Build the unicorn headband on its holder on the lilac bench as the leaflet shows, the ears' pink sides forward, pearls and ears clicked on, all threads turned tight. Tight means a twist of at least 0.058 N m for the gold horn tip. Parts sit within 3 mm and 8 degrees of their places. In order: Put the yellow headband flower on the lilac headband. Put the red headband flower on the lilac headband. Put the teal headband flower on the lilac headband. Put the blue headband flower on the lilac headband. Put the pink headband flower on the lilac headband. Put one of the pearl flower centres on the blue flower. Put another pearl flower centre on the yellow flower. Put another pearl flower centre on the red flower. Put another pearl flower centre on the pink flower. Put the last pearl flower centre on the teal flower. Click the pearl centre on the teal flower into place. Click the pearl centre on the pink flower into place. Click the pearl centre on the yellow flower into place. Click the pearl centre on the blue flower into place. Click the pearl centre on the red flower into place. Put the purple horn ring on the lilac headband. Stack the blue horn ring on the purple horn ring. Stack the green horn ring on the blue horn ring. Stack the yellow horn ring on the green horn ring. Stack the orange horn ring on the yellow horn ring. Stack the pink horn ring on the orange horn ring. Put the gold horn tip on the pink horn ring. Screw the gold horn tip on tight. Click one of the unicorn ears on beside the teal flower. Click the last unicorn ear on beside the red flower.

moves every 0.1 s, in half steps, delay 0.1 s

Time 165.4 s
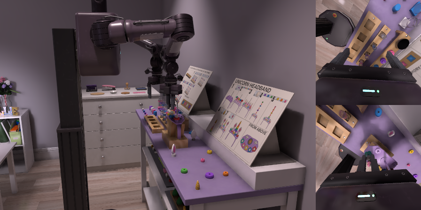C513 R513588594500600500584500445013e519487528 L494586667500600499575501567110e438486705

R497510497
R497504497500500500510
R499500499500500500507
hold
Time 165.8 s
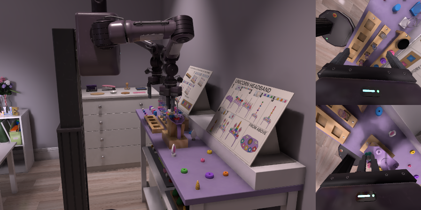C513 R512590594500600500584500445013e519489528 L494586667500600499575501567110e438486705

hold
hold
hold
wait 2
R499484496
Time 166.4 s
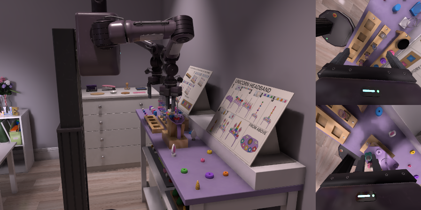C513 R513590594500600500584500445020e519489528 L494586667500600499575501567110e438486705

R499470496
R497476497
hold
hold
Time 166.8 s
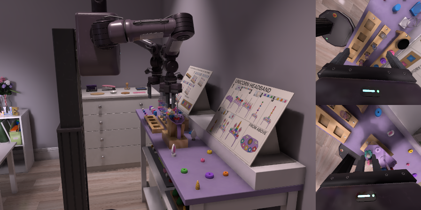C513 R512586594500600500584500445020e519486527 L494586667500600499575501567110e438486705

R499500499500500500480 L499498499
hold
hold
hold
hold
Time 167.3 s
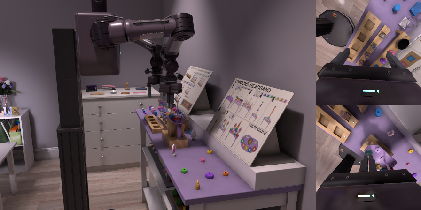C513 R513586594500600500584500445000e519486527 L494586668500600499575501567110e438486705

hold
hold
R499506499
R499514499
R497518497
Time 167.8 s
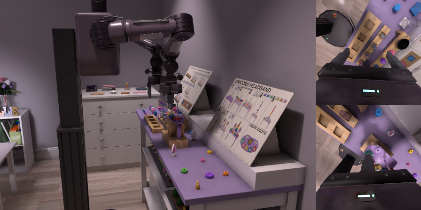C513 R513587594500600500584500445000e519487528 L494586668500600499575501567110e438486705

R499520496
R499528496
R499534496
hold
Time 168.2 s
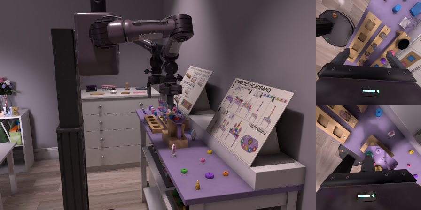C513 R512588595501600500584499445000e519488528 L494586667500600499575500567110e439486705

R499534496
hold
hold
R499516496
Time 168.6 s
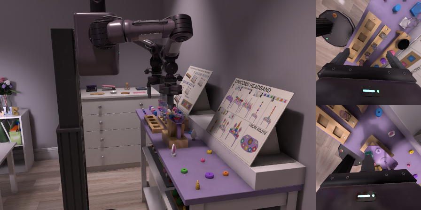C513 R512588595501600500584499445000e519488528 L494586667500600499575500567110e439486705

R499500493
R499486496
R496474493
R489476483
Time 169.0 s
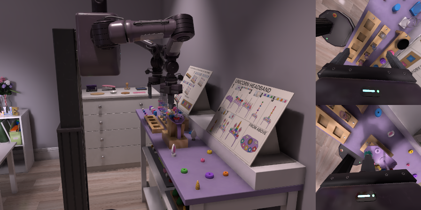C513 R513586595500600500584500445000e519487528 L495587668500600499575501567110e439486705

R487486471
R486496464
R489502464
R494510478
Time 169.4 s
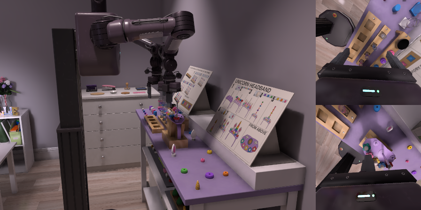C513 R510584588500600500584500445000e519485522 L494586667500600499575500567110e438486705

R498518491
R497520497
R499520499
R497528497
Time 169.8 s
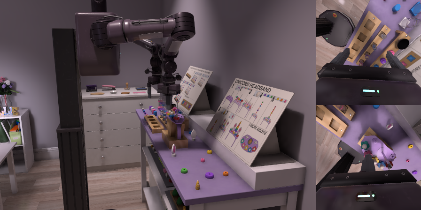C513 R510586587501600500584500445000e519487520 L494586667500600499575501567110e438486705

R499534496e501512510
R499536496 Le504506499
hold
hold
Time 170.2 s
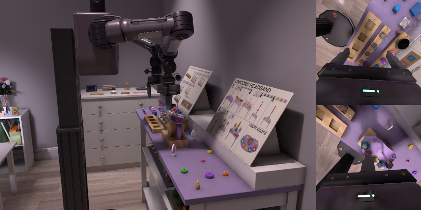C513 R510586587501600500584499445000e519486521 L494586667500600499575500567110e439486705

hold
R499518496
R499500496
R499490490
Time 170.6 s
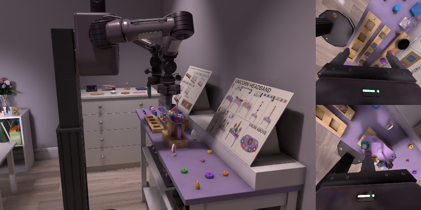C513 R510586587500600500584500445000e519486521 L494587668500600499575501567110e439487705

R499482482
R500484465
R501494453
R502508466
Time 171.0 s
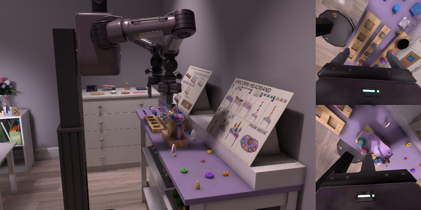C513 R511584582500600500584500445000e519484516 L494586668500600499575501567110e438487705

R502518487
R500522500
R499520501
R499528501
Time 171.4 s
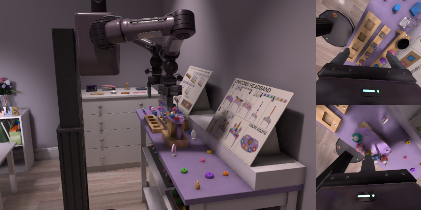C513 R511586579500600500584499445000e519485513 L494586667500600499575500567110e438487705

R499534501
R500536500
hold
hold
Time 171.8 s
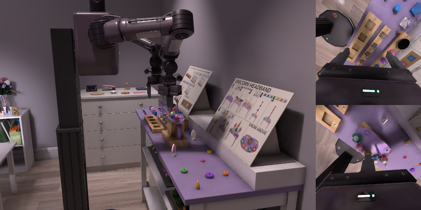C513 R511586579501600500584499445000e519485513 L494586667500600499575500567110e439487705

hold
R497518500
R499502499
R500490494
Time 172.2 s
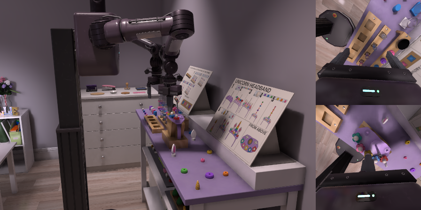C513 R511586579500600500584500445000e519486513 L494587667500600499575501567110e439487705

R502484485
R503488465
R506496454
R506508468
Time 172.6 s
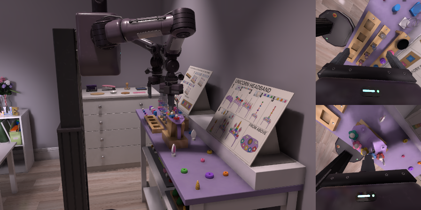C513 R513584574500600500584500445000e518484509 L494586668500600499575501567110e438487705

R503520489
R500522500
R499522501
R497528500e502510511
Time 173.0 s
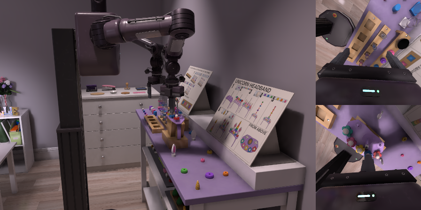C513 R513586571500600500584499445000e517485505 L494586667500600499575500567110e438487705

R497536500
hold
hold
hold
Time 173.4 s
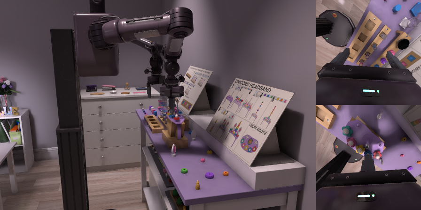C513 R513586571501600500584499445000e517484506 L494586667500600499575500567110e438487705

R497536500
R497534500
R497518500
R499502499
R503492494
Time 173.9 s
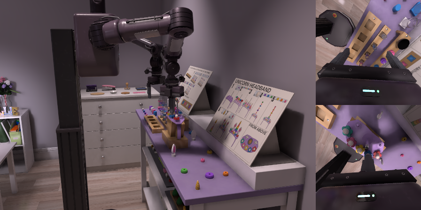C513 R513586571501600500584499445000e517485506 L494586667500600499575500567110e438488705

R510484488
R517486474
R523496466
R517510474
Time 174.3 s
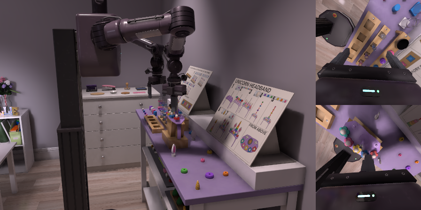C513 R516584569500600500584500445000e516483502 L494586668500600499575501567110e438488705

R506516489
R500518500
R499516501
R497516500
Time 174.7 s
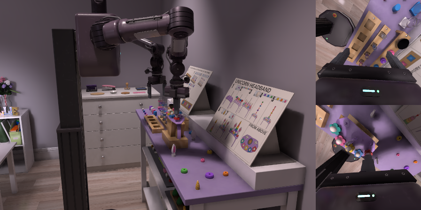C513 R519587566500600500584500445000e516485500 L494586667500600499575500567110e438488705

R497522497
R497530497
R497536497
R497538497
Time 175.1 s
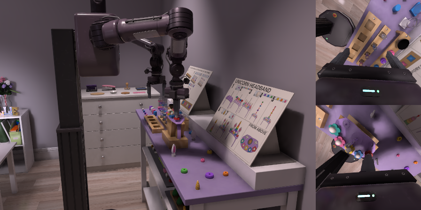C513 R519588566501600500584499445000e516485500 L494586667500600499575500567110e438487705

hold
hold
hold
R497512497
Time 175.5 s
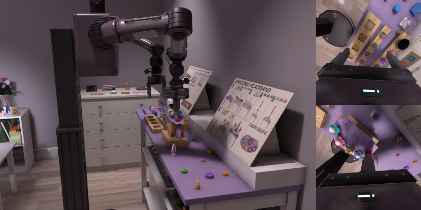C513 R519588566501600500584499445000e516485500 L494586667500600499575500567110e439487705

R499488496
R501466489
R501454477501504499540e488470475
R509480451500508500540 L492496497501500499500
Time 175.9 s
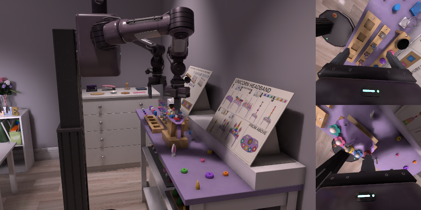C513 R520585565500600500584500445000e515484499 L495587668500600499575501567110e438488705

R520516424500512500540 L493498495
R528540412500516500540
R532548408500516500539
R534550407500516500500
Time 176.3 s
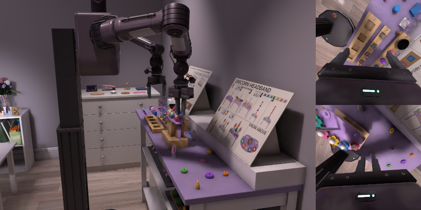C513 R523586551500600500578500438025e510484486 L494586667500600500575500567110e438487705

R532548408500516500500
R531546409501516499500e464530449
R528548409501516499500e467534457
R530548408500516500500e470532465
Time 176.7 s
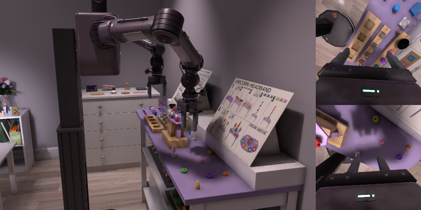C513 R531597531500600500570500429049e502490474 L494586667500600500575500567110e438487705

R532546408499516499500e472532472 Le503504500
R532546408499516499500e480522481
R531548409500516500500e489516491
R530548411500516500500
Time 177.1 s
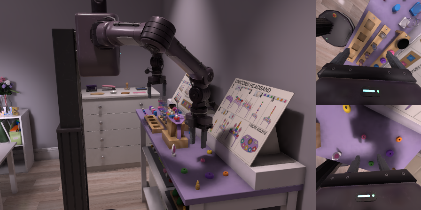C513 R538608510500600500561500420049e495496466 L494586667500600500575500567110e438488705

R528544415499514499500
R523536430500512497500
R516526450501510499500
R508512473
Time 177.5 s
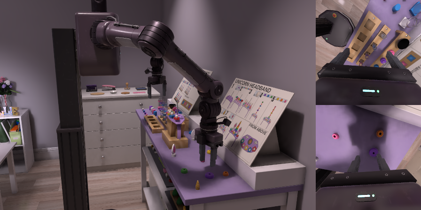C513 R545618492500600500552500414049e494499465 L494586667500600500575500567110e438487705

hold
hold
hold
R497498500
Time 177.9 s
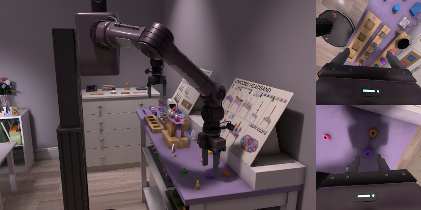C513 R546620488500600501550500413049e494500466 L494586667500600500575500567110e438487705

hold
hold
R497500503
hold
hold
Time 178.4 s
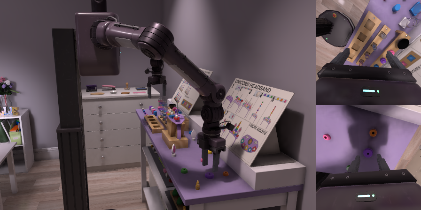C513 R546620488500600500550500413049e494500466 L494586667500600500575500567110e438487705

hold
R499514501
R499532501
R497538500
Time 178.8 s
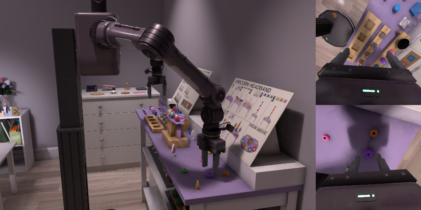C513 R546622489500600500550500413049e495501466 L494586667500600500575500567110e438487705

R499534501
R499520501
hold
hold
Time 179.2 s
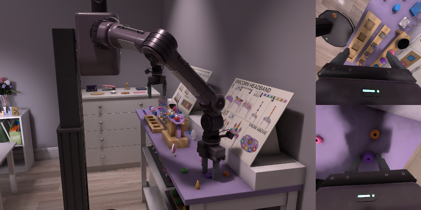C513 R546628489500600500550500413049e497505469 L494586667500600500575500567110e438487705

R497498500499500499460
R497498500500500500460
R497498500500500500460
hold
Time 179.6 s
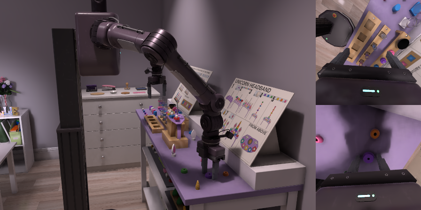C513 R546628489500600500550500413047e497505469 L494586667500600500575500567110e438487705

R499498501500500500460
hold
hold
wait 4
R496480501
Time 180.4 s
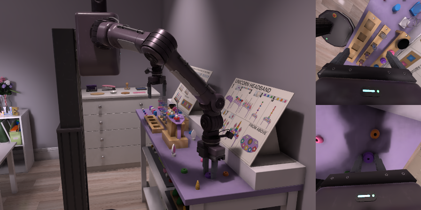C513 R546628489500600500550500413035e497505469 L494586667500600500575500567110e438487705

R495460507
R490450531
R479448557
R475444574500502500500
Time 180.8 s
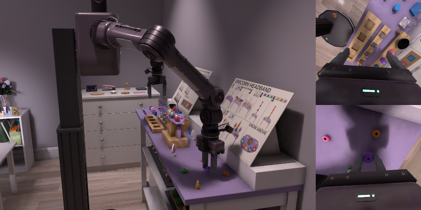C513 R545621492500600500550500413035e495501467 L494586667500600500575500567110e438487705

R474442581e512478508
R472442582
R471442581499502501500
R471442584
